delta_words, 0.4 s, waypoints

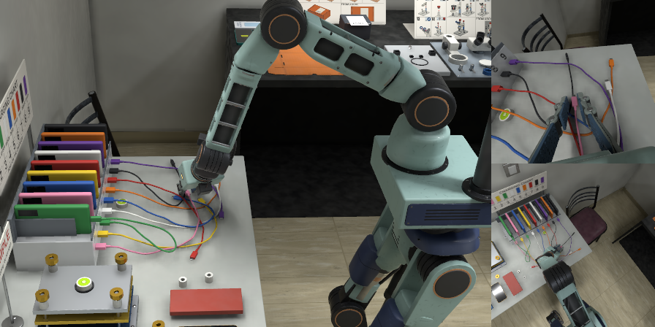R -116 1008 1485, -26 73 63, 93 0 37, 22. Base. Camera 1041, 2 53 85, 100 -4 0

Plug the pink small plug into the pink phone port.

R right 5 down 6 tipnear 2 cw 4 tipleft 7 close 3 B500500500
